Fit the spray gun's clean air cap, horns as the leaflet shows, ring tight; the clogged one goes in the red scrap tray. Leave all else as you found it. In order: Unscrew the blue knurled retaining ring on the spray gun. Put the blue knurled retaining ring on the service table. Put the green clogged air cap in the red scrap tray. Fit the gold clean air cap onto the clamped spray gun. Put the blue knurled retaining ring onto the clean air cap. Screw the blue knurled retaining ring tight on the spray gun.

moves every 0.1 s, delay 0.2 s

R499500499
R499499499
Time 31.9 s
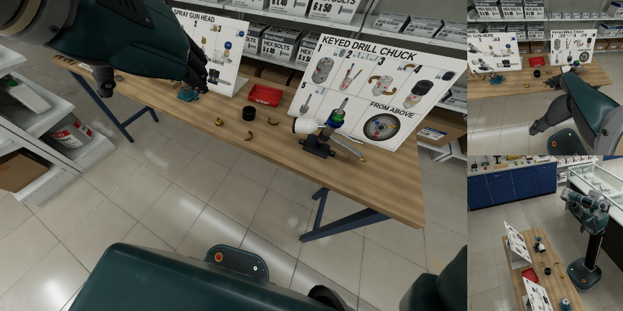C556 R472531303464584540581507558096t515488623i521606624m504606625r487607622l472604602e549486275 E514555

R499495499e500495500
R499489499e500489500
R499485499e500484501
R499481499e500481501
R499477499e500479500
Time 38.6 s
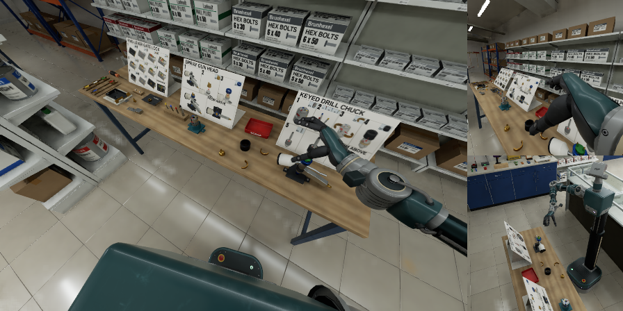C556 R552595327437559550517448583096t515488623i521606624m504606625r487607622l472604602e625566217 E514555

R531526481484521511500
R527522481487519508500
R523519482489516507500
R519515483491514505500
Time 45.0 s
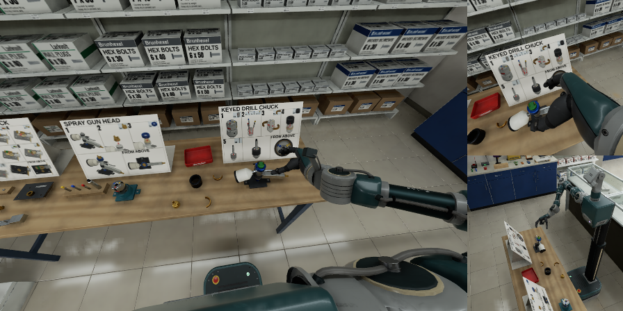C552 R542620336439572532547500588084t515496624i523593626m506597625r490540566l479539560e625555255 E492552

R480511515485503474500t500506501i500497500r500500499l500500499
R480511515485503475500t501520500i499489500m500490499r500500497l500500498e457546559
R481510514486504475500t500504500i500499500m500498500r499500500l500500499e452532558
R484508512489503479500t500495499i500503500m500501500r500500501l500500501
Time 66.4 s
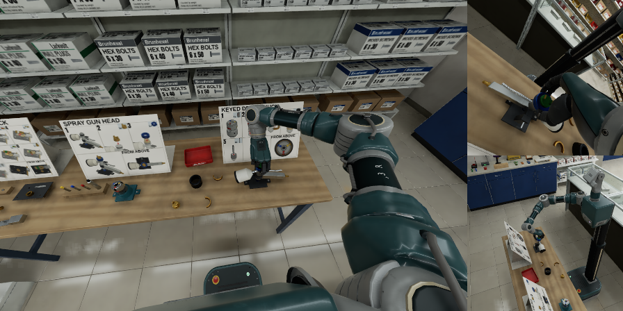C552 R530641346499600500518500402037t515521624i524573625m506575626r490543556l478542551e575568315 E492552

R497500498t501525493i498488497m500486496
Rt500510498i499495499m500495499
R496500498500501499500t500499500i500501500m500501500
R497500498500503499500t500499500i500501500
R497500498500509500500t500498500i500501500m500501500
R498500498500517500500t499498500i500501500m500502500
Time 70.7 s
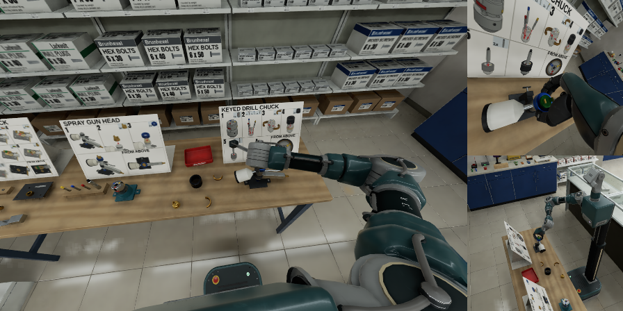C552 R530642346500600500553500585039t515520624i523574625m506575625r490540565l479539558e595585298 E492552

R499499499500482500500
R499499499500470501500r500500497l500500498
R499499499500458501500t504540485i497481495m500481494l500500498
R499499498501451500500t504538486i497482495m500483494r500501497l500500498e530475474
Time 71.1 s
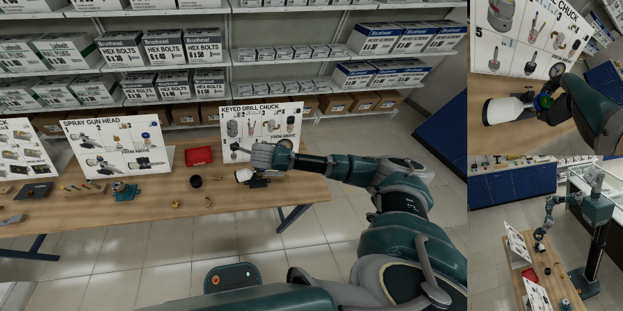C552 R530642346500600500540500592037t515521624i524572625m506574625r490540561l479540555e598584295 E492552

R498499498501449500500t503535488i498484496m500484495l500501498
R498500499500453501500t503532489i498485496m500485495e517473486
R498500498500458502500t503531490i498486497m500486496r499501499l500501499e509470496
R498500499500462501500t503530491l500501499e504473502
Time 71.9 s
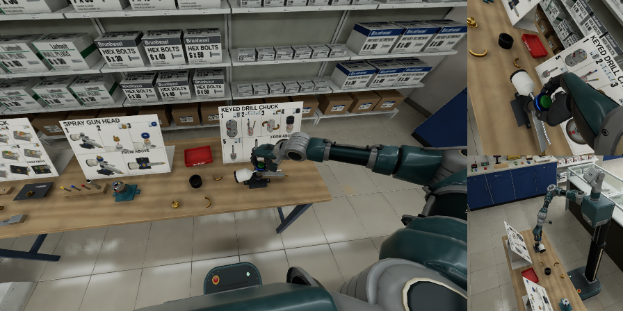C552 R530642346500600499424501565038t515520624i523572625m506574625r490542557l478541551e611564286 E492552

R498500500500468500500t502532490
R498500499500466500500t501533489i498485496
R498500499500461501500r500501500
R498500499500452501500t500533489e476511526
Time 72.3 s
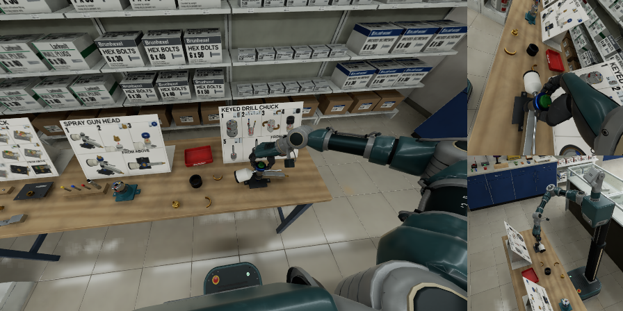C552 R530642346501600500403501525038t517520624i524573625m506573625r490542556l478541551e608563291 E492552

R497500499500446500500t500534488i498484496m500486495
R497500499500445500500m500485495
R497500499499444500500e460505532
R497500499499444499500
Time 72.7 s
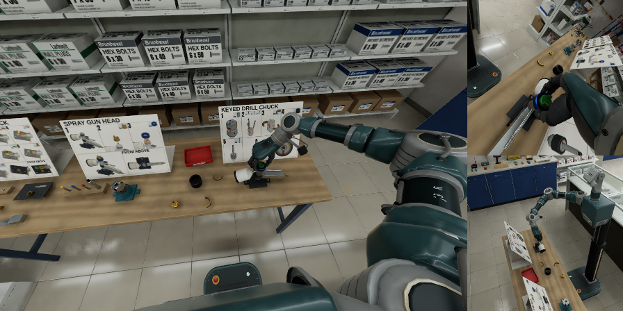C552 R530641346500600501409500459037t517521624i524573625m506574625r490543556l478541551e599567300 E492552

R497500499500446499500
R497500499500451500500e466500520
R498500498499458499500t499534489i498482496m500484495
R497500498499468499500
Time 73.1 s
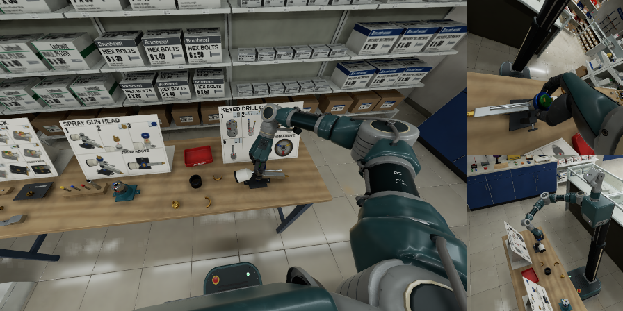C552 R530641346499600501468501405037t517521624i524573625m506574625r490543556l478541551e583568311 E492552

R497500498500479499500t499534488
R498500498500490499500
Rt498532490i498482496m500484495
hold
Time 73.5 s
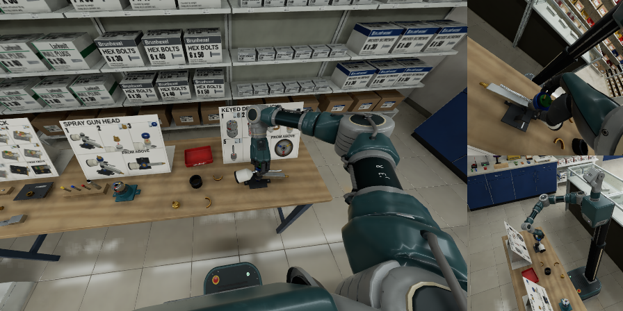C552 R530642346499600500515500401037t516522624i524574625m506574625r490543556l478541551e576568315 E492552

Rt499530490i498484496m500484495
R499499499500500500500
hold
hold
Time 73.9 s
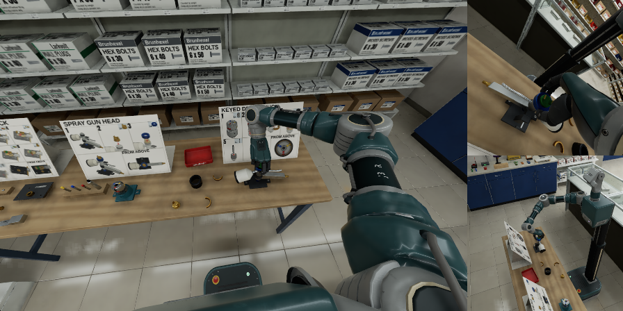C552 R530641346500600500518500402037t514521624i525573625m507575625r490543556l478541551e575568316 E492552

Rt503529491m499484495
R498500498t502520495i498490498m500489497
R497500498t500505499i499498499m500497499
R496500497500501499500t500499500i500501500m500501500
Rt499499500i500501500m500501500
R497500497500503499500t499499500i500501500m500502500
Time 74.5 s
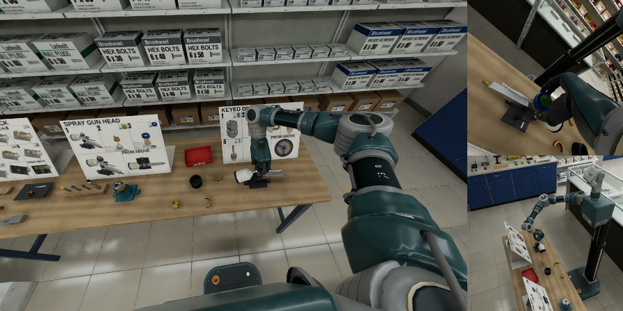C552 R530641346499600500518500402038t513521624i525573625m507575625r490543556l478541551e575568316 E492552

R498500498500510499500t499498500i500502500m500502500
R500500498500520500500t500492500i499506500m500506500r500499502l500499501
R501500498501532500500t501492500i499507500r500500504l501497503e518501491
R500500498500542500500t502495500i499504500m499502500r500499504l501498505
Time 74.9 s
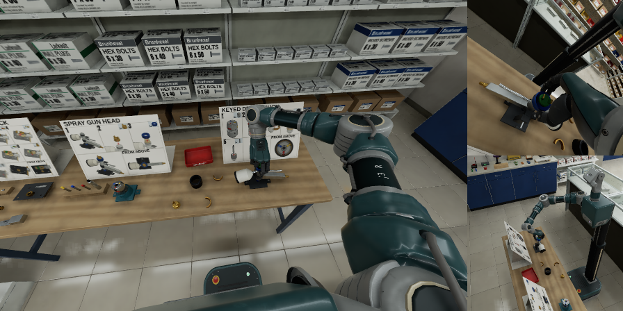C553 R530642346500600500510500401044t513518624i525577625m507578625r490543556l478541551e576568315 E492552

R500499498500549500500i499500500
R499499498500553500500t501501500r500497504e536501476
R499499498500554500500r500498505l500500502
R499499498500555500500
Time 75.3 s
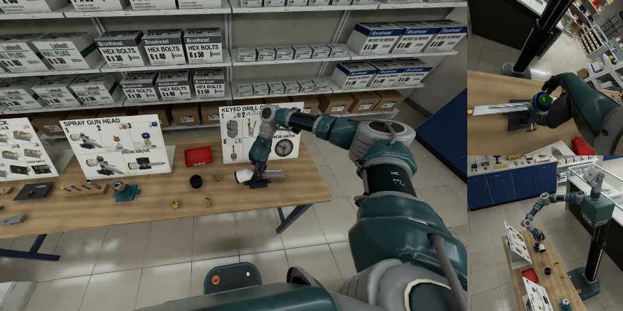C553 R530642346500600500453500412055t514512624i524582625m506582625r490542560l479539555e587570309 E492552

R499499498500555500500l500500502e535492468
R499499498501553500500r500500501
R498499499501545500500l501500502
R498499498500537500500e514489484
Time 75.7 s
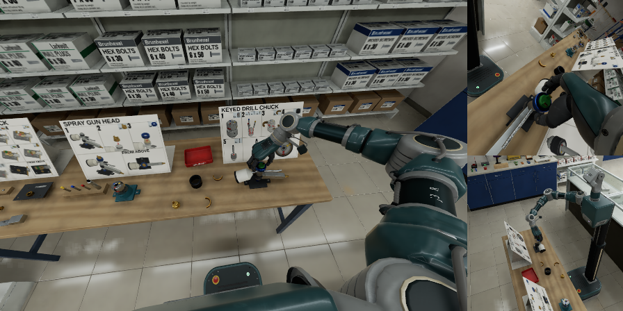C552 R530642346501600499403500475054t515512624i524581625m506582625r490540565l478539558e602567297 E492552

R499500498500534500500
R498499498501532500500
R498499497501530501500
R498499497500529501500e506509490
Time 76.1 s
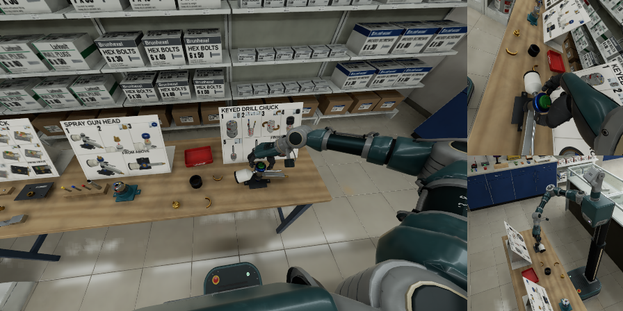C552 R530643346501600499406501535054t515512624i524581625m506582625r490540566l479539559e609563289 E492552

R498500498500530500500e504518491
R499500499500534499500e501523493
R499499500500538499500e498528495
R499499500501542499500
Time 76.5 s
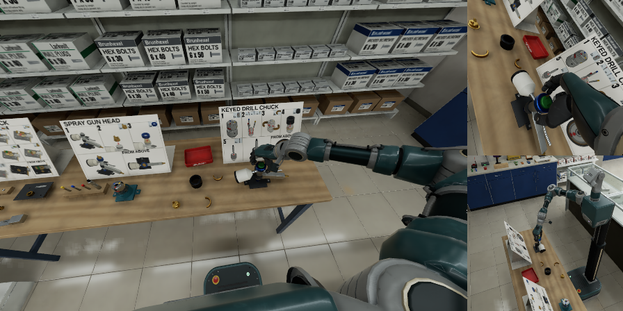C552 R530642345500600499431500572054t515512624i524581625m506582625r490540566l479539559e611565286 E492552

R499499500501549499500
R499499501501552500500
R499500500500549499500
R499500499499541499500e472516524
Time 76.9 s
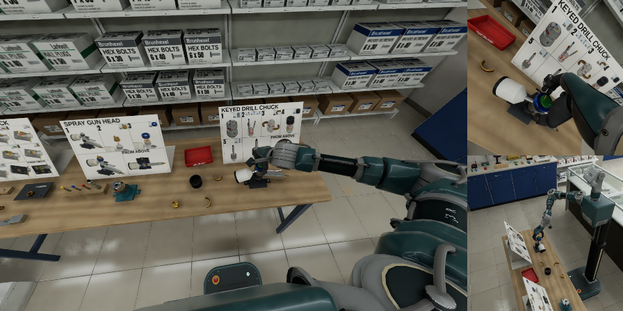C552 R530642346500600500488500599054t515512624i524581625m506582625r490540566l479539559e608577287 E492552

R499500498500531499500
R499500498500520499500
R499501498499509499500
hold
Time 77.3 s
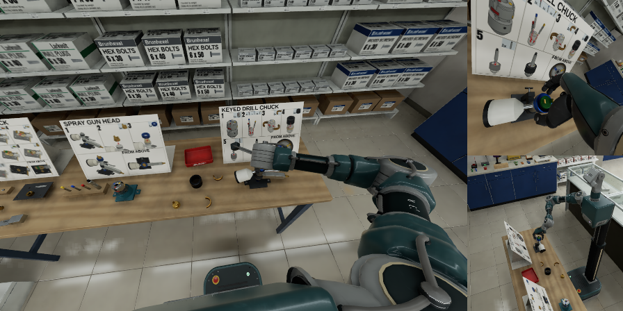C552 R530641346499600501548500588054t515512624i524581625m506582625r490540566l479539559e597584296 E492552

hold
Rt500502500i500498500m500498500
R499499499500499499500t500508500i500492500m500492500
Rt500504500i500495500m500495500
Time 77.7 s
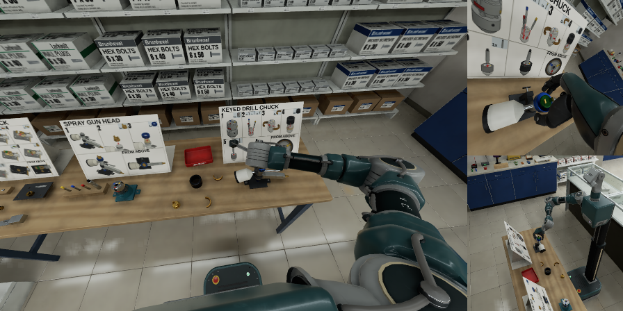C552 R530642346499600500555500584054t515512624i524581625m506582625r490540566l479539559e595586297 E492552

R499499499500498500500t501511499i500495499m500495499r500501499l500500499
Rt502525494i499489497m500489496r500500497l500500498
R499500498500498500500t504539487i498482496m500481494l501500497
R499499499500492500500t504540485i498481496m500480493r500500497e508493496
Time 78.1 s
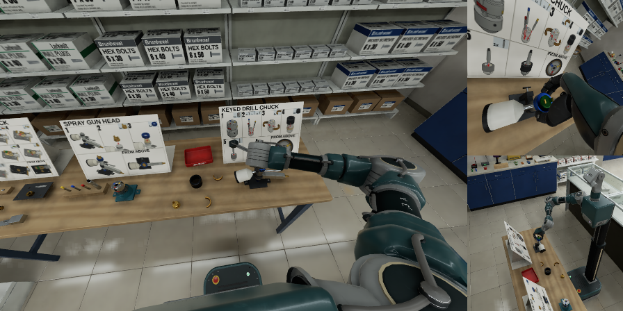C552 R530642346500600500553500585040t515519624i524574625m506576625r490540565l479539559e595586297 E492552

R499499499500483500500t504540484i498479495m500478493r500500497l501501497
R499499499500471500500t504541484r500500497
R499499499500461500500r500500497l500500498
R499499499500453501500t503540484i498481495m499480493r500501497l500500498e530475475
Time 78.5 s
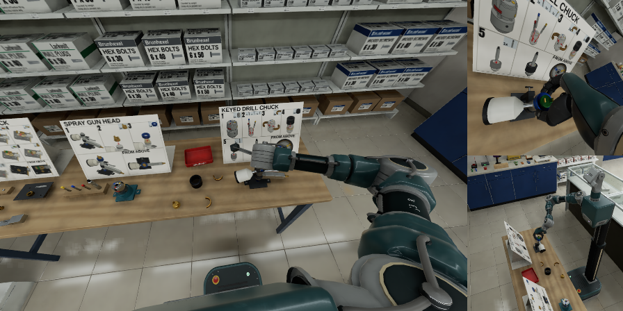C552 R530642346500600500542500591037t516521624i524573625m506575625r490540562l479539556e598584296 E492552

R499499499500448501500t503537487i498483496m499482494l500500498
R499499498500452501500t503533489i498486497m499484495r500501498l500501498e519474483
R498499498500457501500t502530491i498487497m500486496r500501498e511470494
R498499499500461501500t502526492i498488497m500487496l500501499e505471501
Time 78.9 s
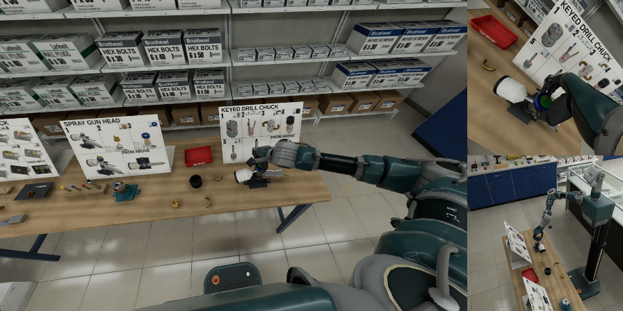C552 R530642346501600499467501594037t515521624i524573625m506574625r490541558l479540553e609574287 E492552

R498499499501467501500t502525493i498489497r499501499l500501499
R498499499501471501500r499501499e498487505
R499499500500472501500t502530491i499487497m500486496r499501499
R499499500500471500500t502535488i499484496m500484494r500501499
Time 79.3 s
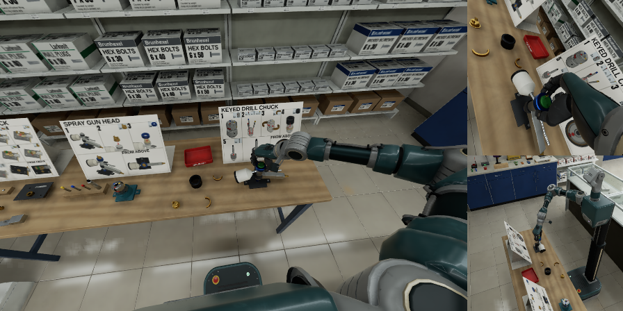C552 R530642346501600500426501567038t516520624i524572625m505574625r490542557l478541551e611564286 E492552

R498499500500468500500t501538486i498483496m500483494
R498499500500466500500
R498499500500463501500
R498499500500456500500e479508524
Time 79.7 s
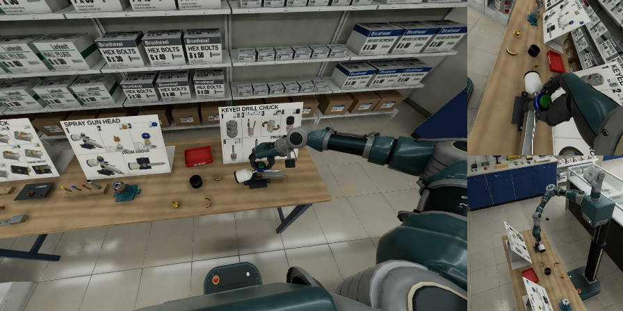C552 R530642346501600500404501529037t517521624i524572625m505573625r490543556l478541551e609563290 E492552

R498499500500448500500t500536488
R497499500500445500500
R497499500499444500500t499534488i498484496m501485495e460506533
R497498499499444500500t499532489i498485496
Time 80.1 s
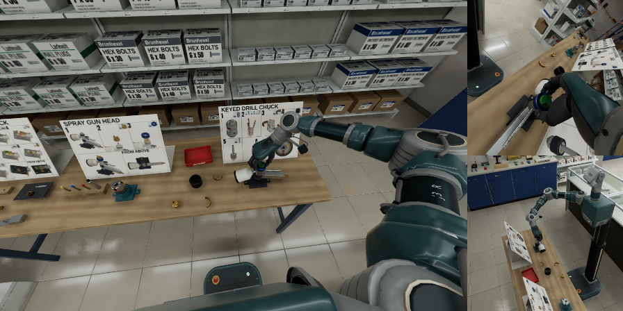C552 R530641346500600501407501465037t517521624i524573625m505573625r490543556l478541551e600566299 E492552

R497498499500445500500e461501526
R497498499500449500500t498531490m500486495
R497498498500455499500e470498517
R497499498500465499500m499485495
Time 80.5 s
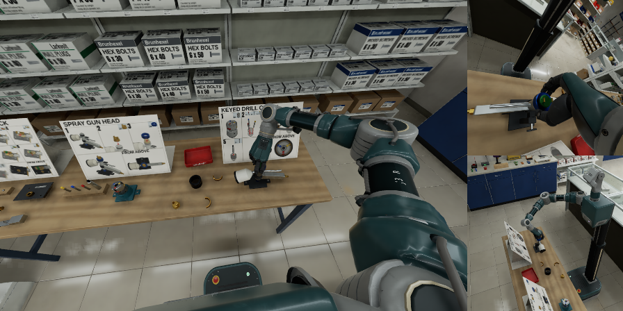C553 R530641346499600501472500404037t516521624i524573625m507574625r490543556l478541551e584568311 E492552

R497499498500476499500t500532490m499484495
R497499498500487499500
Rt501533489i498484496m500483495
hold
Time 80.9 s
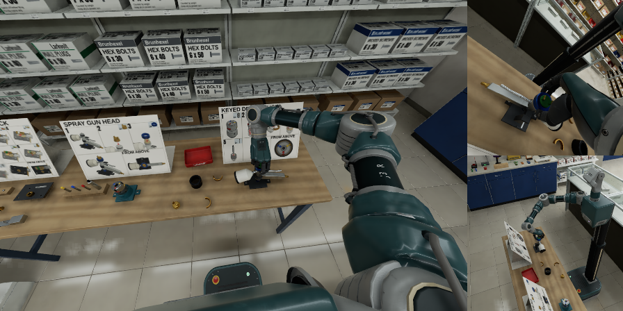C553 R530641346499600500514501401037t515521624i524573625m506575625r490543556l478541551e576567315 E492552

hold
hold
R498498498
R498496498t500531489
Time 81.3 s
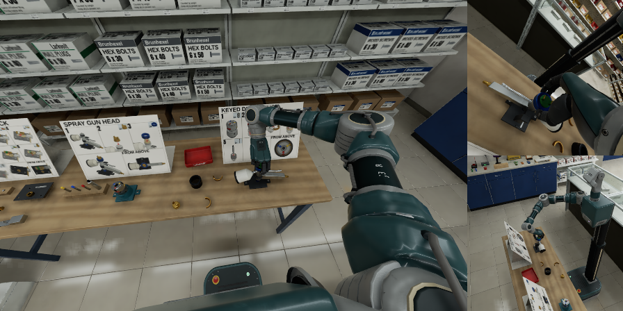C553 R530641346500600500518501402037t515522624i524573625m506575625r490543556l478541551e575567316 E492552

R499495498
R499495498
R499495498
R499495498t503532490
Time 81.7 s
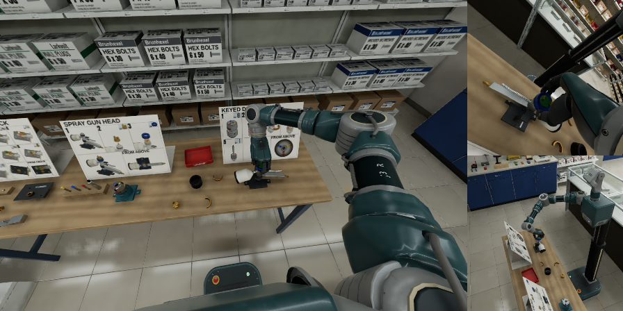C553 R530640346499600500518501402037t513522624i524573625m506575625r490543556l478541551e576567315 E492552

hold
hold
R499499499
Rt505531490m500483494
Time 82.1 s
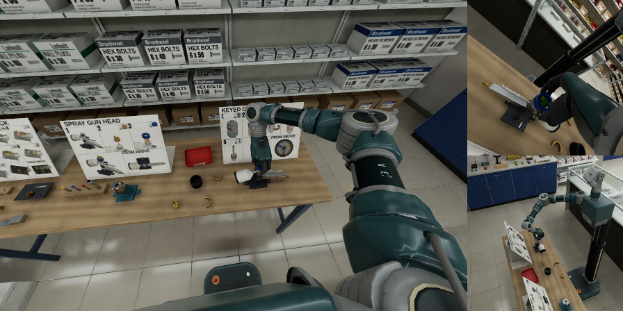C553 R530639346500600500518500402037t513522624i524573625m506575626r490543556l478541551e576566315 E492552

hold
R499498498
R499492498
R499483498500501500500t504533489e500490502
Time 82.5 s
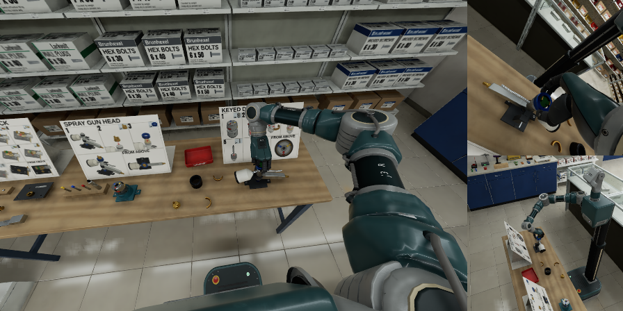C553 R530639346500600500518500402037t514521624i524573625m506575625r490543556l478541551e576566315 E492552

R495475497500505500500
R490472495500511500500
R481483490500522500500
R473496485500531500500
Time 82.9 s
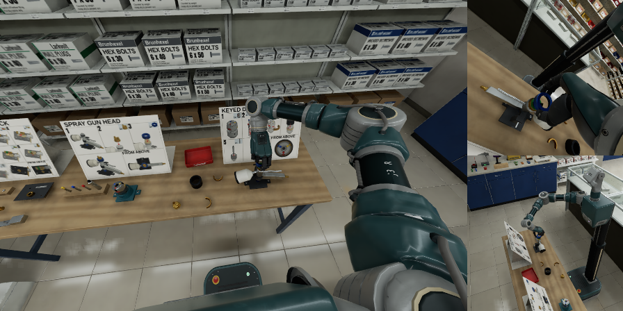C553 R529631345500600500513500401037t514521624i524573625m506575625r490543556l478541551e577563315 E492552

R470505484499535500500e509507495
R470510484500536500500e511505494
R469512484500537500500e513507492
R469513484500537500500e515507490
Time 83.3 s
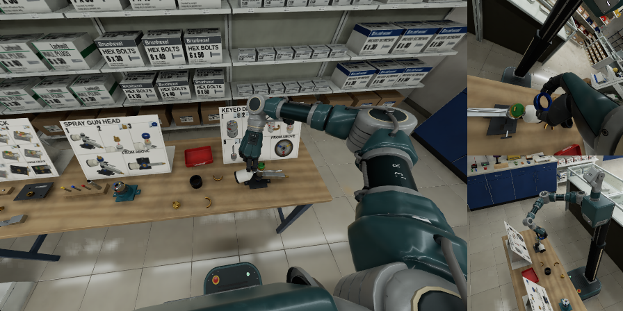C553 R518629340500600500468500405037t514521624i524573625m506575625r490543556l478541551e581563313 E492552

R470514484500536501500e513507491
R471516484500536501500
R471517485501537500500
R473518486501536500500
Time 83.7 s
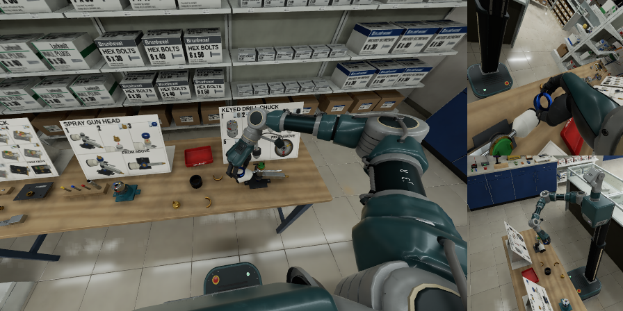C552 R505635333501600500423500436037t514521624i524573625m506575625r490543556l478541551e586565310 E492552

R477518487501534501500e503498498
R480518488501532501500t505533489
R483518490501529501500
R485518491500526501500e497512500
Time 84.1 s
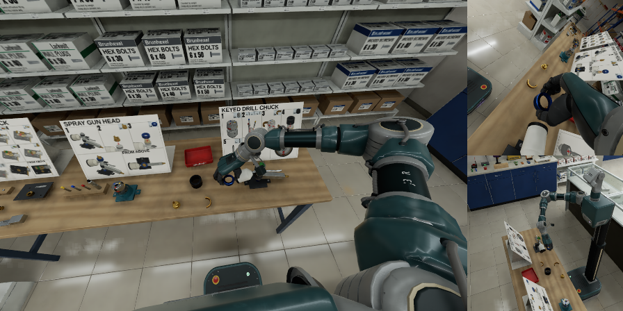C552 R495643328501600500401501484037t514521624i524573625m506575625r490543556l478541551e589566308 E492552

R487519491500525500500e501533493
R490525493500529500500e503550485
R493532495501533500500i497484496
R494537497501532500500
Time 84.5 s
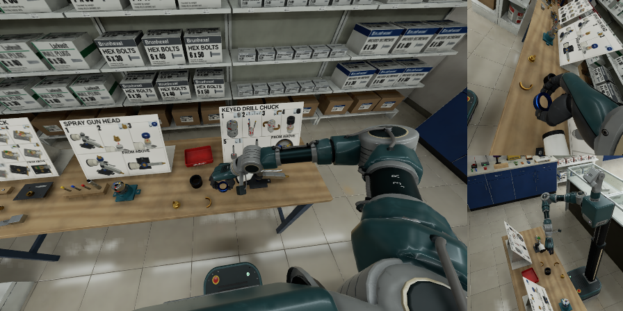C552 R489651325501600499403501524037t516521624i524573625m506574625r490543556l478541551e588571308 E492552

R494540497501529500500t504534488i498483496m499483494
R496537498501519500500t504535488
R499528498
R500516499
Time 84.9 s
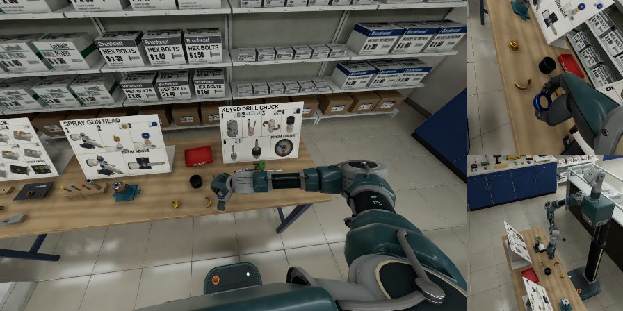C552 R487665324500600499421500561037t516521624i523573625m506574625r490543556l478541551e586594300 E492552

hold
Rt502534489
R499500498
hold
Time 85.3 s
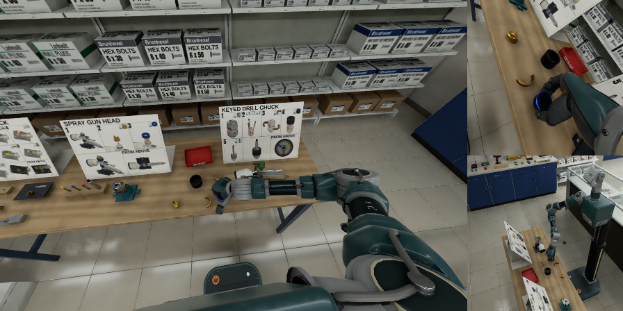C552 R487673324499600500425500566037t516521624i524573625m505574625r490543556l478541551e584600298 E492552

R499501499
R499503499t502532489i498484496m501484495
R499504499
R499504499500501500500
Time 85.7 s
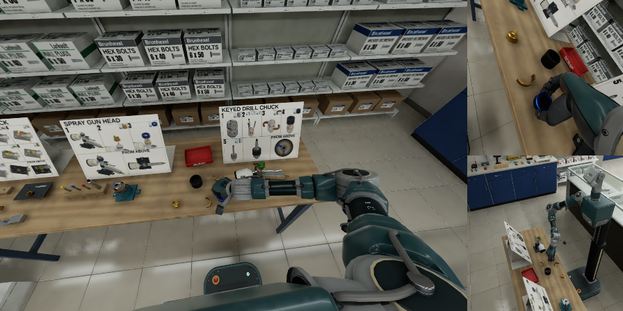C552 R487674324500600500425500566037t516521624i524573625m505574625r490543556l478541551e584600297 E492552

R499504499
R499504499
R499499499
hold
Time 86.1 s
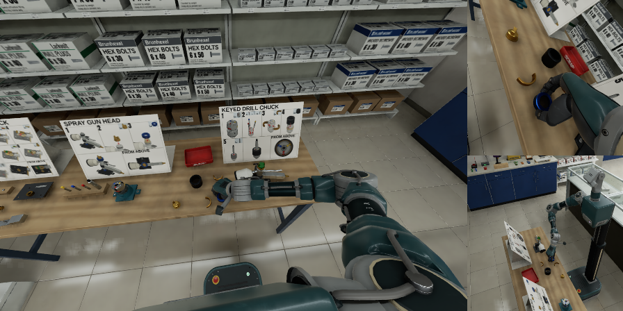C552 R487675324499600500425500566037t516521624i524573625m506574625r490543556l478541551e584601297 E492552

R499500499
hold
hold
hold
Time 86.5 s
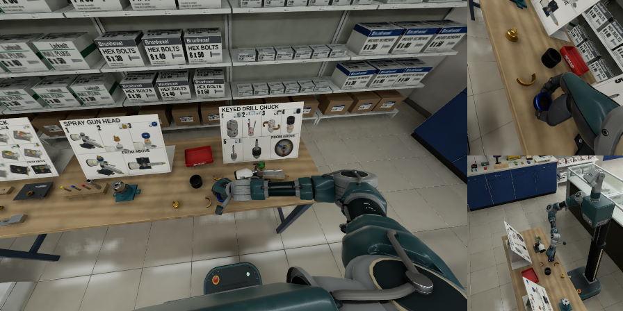C552 R487675324500600500425500566037t516521624i524573625m507575625r490543556l478541551e584601297 E492552

R500499499t501518496i499491499m500491498
Rt500502500i500499500m500499500
R499498499t500499500i500501500m500501500
R499496499t500499500i500502500m500501500
R499487499t500499500i500502500m500502500
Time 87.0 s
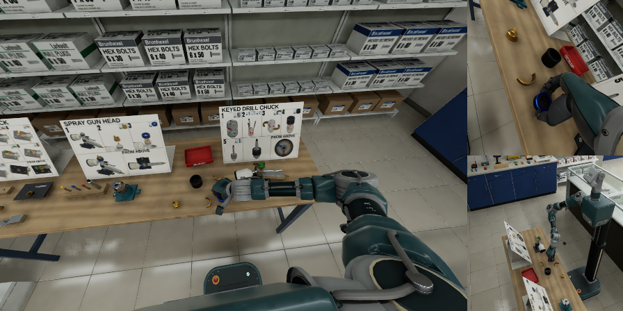C552 R487675324500600500425500566040t515519625i524574625m506575626r490543556l478541551e584601297 E492552

R500476499500501500500t500498500i500502500m500502500
R501463500501504502500t500491500i499507500m500508500r500498502l500499502
R503453500501507504500i499508500r500498506l500498505
R504448500500509505500i499505500m500504500r500498505l500499504e515481501
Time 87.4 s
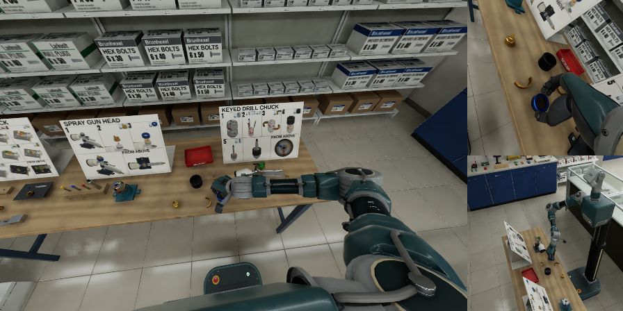C552 R487669324499600500426500567044t515518624i525576625m507578626r490543556l478541551e585599298 E492552

R505447500500511506500t500498500e515481500
R507447501500513508500r500501504l501499503e516483496
R511448501500515509500r500500504e519484492
R520453503500519511500r500501503l501499503e524486485
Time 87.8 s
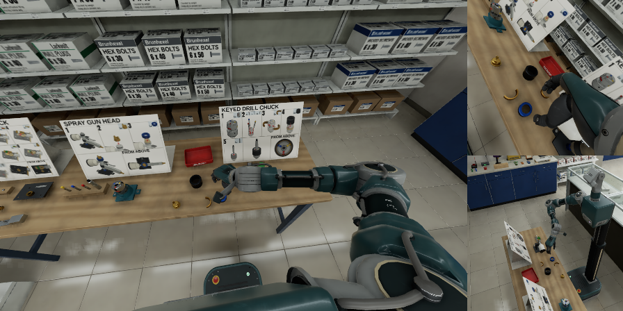C552 R489647325491600501435493576059t515510624i523583625m507584626r490540561l478540555e591592297 E492552

R529460505500524514500r500500502e530487476
R536472507500527516500e532488468
R539482508501528517500l500501501e531489463
R541492508501529517500e529489462
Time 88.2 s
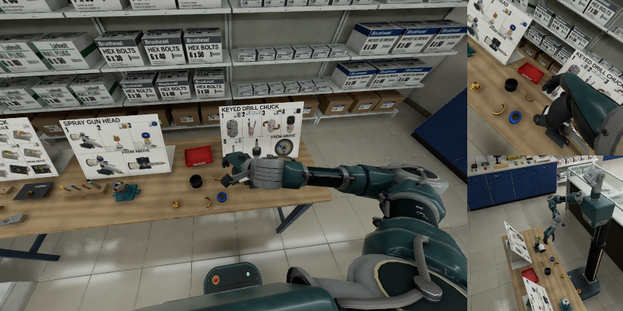C552 R499625327472596508468483593059t515510625i523583625m507584626r490541565l479538559e602585291 E492552

R542498508501529517500e525487464
R541501508501528517500
R540503508500528517500
R537506507500529517500
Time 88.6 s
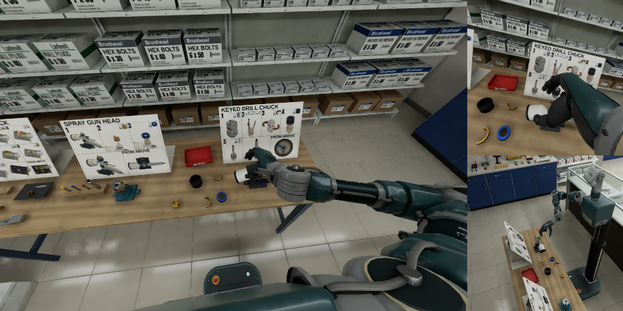C552 R514621332456587523509479597059t515510625i523583625m507584626r490541566l479539560e614580276 E492552

R534509507501529517500
R526514505501527516500
R518518502500525514500
R510517500500520511500
